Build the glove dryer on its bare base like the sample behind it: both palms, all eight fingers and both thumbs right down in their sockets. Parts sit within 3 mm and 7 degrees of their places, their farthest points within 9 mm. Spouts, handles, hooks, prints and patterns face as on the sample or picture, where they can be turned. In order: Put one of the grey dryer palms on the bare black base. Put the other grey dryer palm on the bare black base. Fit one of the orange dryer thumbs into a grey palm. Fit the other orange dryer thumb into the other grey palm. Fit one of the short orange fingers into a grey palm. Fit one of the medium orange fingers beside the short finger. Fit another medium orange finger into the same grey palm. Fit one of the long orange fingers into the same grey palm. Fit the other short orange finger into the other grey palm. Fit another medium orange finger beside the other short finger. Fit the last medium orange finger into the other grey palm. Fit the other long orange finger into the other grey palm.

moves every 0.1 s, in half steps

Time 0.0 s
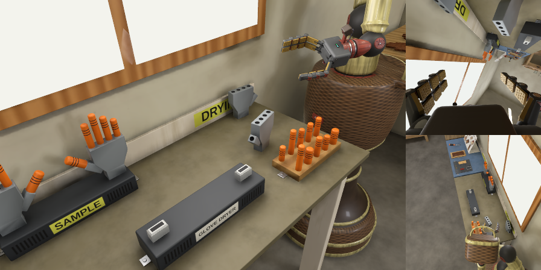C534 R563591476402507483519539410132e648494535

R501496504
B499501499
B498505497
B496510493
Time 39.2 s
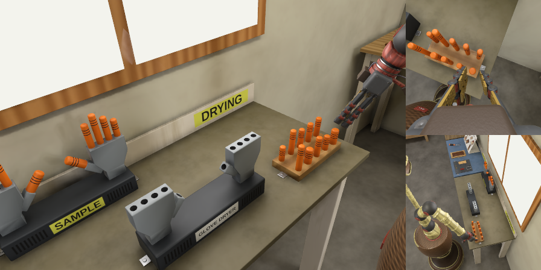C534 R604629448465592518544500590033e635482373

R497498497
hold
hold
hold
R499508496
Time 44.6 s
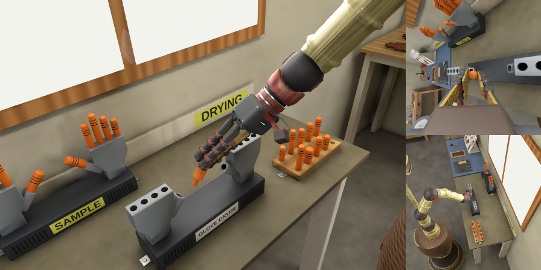C534 R494610381427567489556568547022e608483355

R450524493496504507500
R475512499497502505500
R492502500
hold
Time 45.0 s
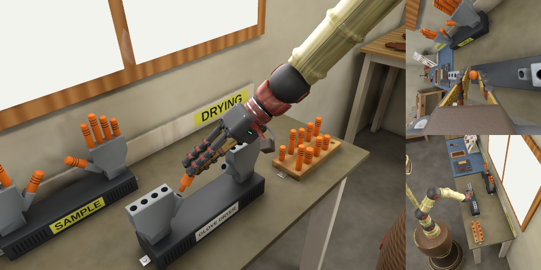C534 R488612381425565489554571545022e602487357

hold
hold
R502498501
R505498503
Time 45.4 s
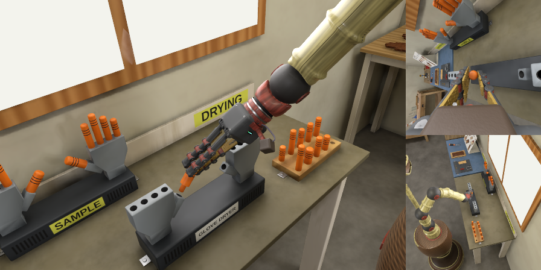C534 R488613381425565489554571545022e601488357

hold
hold
hold
R498502494500502500500
R495508489
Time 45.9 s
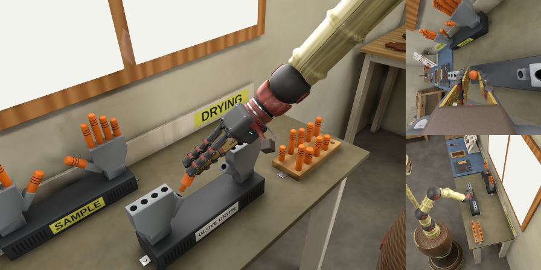C534 R488613381425565489555571545022e601488357

R492512488502502501500
R492512488
R492514488
R490512488
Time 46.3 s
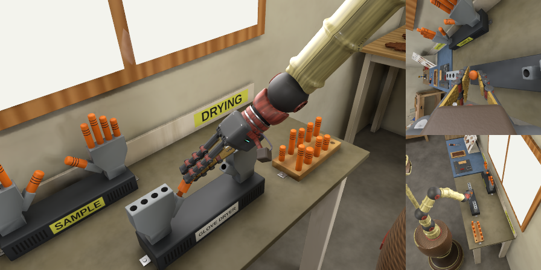C534 R486616378425565491555570545022e599490357

R488516487
R486518485
R488516487
hold
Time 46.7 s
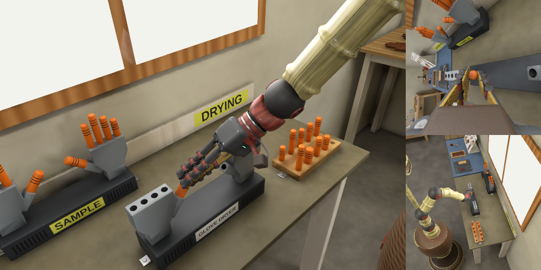C534 R484618377424565491555570545022e597492357

R498502494
R503498497
hold
R503498497
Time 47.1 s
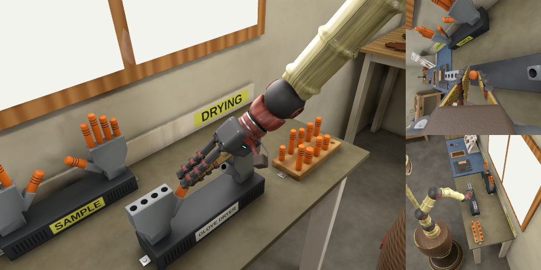C534 R484618377424565491555570545022e597492356

hold
hold
R504496499500500500500
hold
hold
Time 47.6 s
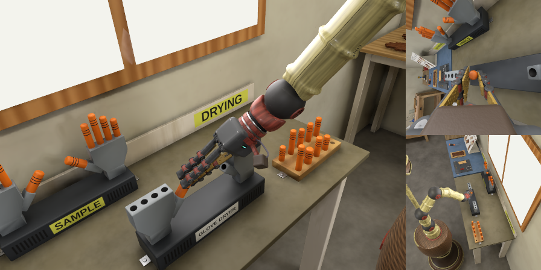C534 R484618377424565491555570545022e598492356

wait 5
R504496501500500500511
hold
hold
hold
hold
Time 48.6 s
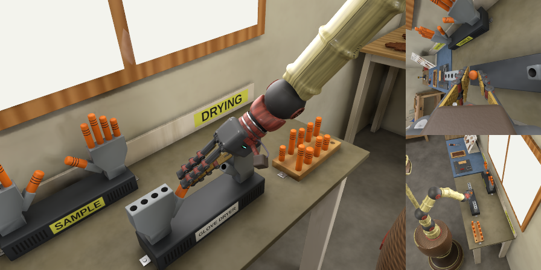C534 R485618377424565491555570545026e598492356

hold
R502496499
hold
R504494499
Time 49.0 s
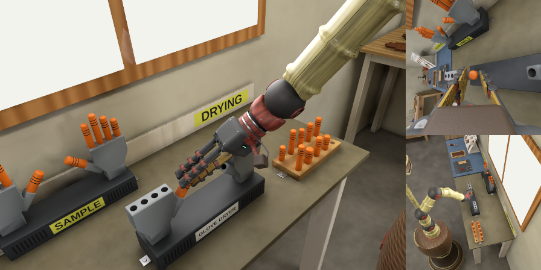C534 R485618377425565491555570545033e598491356

R515486500498500501500
R530476502499498498500
R556458507503492495500
R579448516506486492500
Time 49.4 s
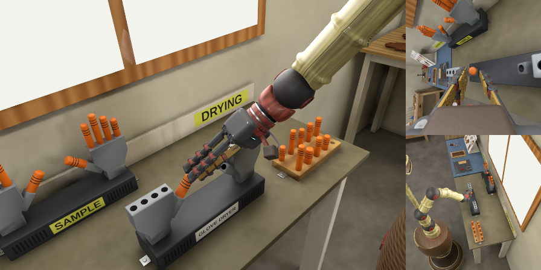C534 R492613378426567489555569548033e603488356

R599448527511482489500
R609458534514478484500
R611472542516476483500
R613484548518474483500
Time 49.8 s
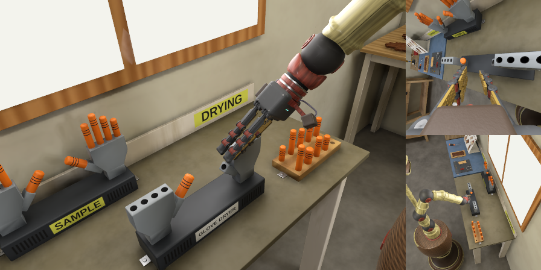C534 R513605385434574486553558562033e617479353

R612498554520474482500
R613504556522472482500
R612512558522470483500
R610518559525470485500
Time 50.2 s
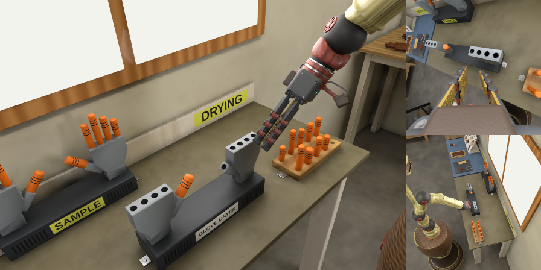C534 R535606396445583486544543579033e624476352

R608526561525472485500
R604532562525472485500
R602538563525472487500
R599544564526472489500
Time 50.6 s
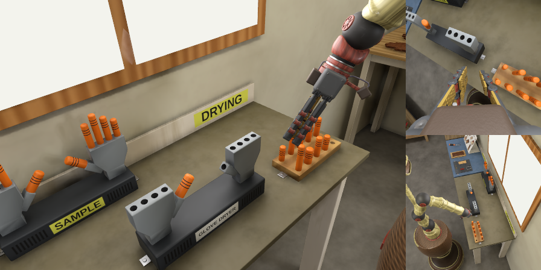C534 R555613408455589490530525592033e627476354

R597550565526472491500e498510538
R591558566525474493500e493512550
R582568563523474494500
R568580558523478494500
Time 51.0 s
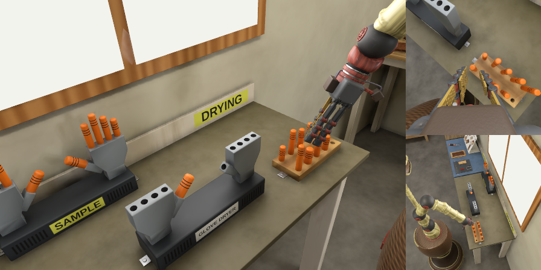C534 R572625421459591497513509599033e627479363

R541586545519482495500
R514584527516486498500
R495568512
R490544503
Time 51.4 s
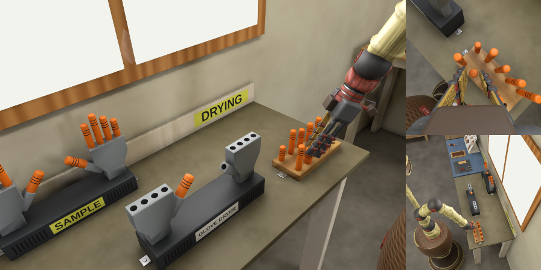C534 R574641427460592501505501600033e623487375

R494518500
R499504498502500499500
hold
hold
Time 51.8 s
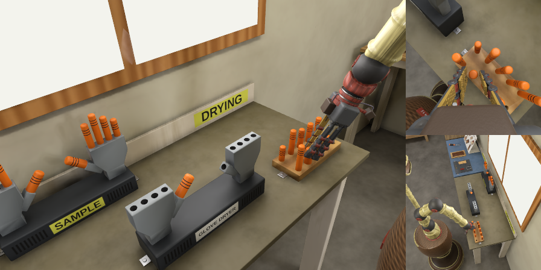C534 R573642427461592502505500600033e622489376

hold
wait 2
R499496496
hold
hold
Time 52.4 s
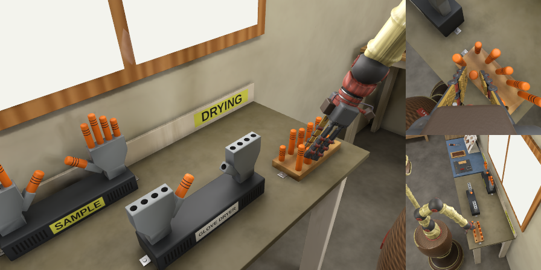C534 R573642426461592502505500600033e622489376

R502498499
hold
R502498499500500500482
hold
R502498499
hold
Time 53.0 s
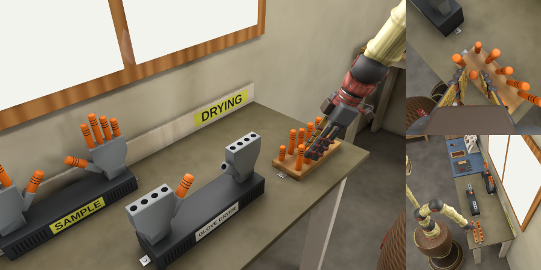C534 R573642427461592502505500600032e622489376

hold
hold
hold
hold
